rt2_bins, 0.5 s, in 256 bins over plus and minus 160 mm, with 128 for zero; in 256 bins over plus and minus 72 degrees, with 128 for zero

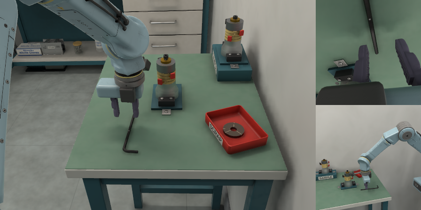R 602 -85 41, 0 0 -100, 7 100 0, 37. Camera 7 -191 504, 80 6 -60, 5 -100 -4

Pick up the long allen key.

0 129 131 108 127 128 127 197
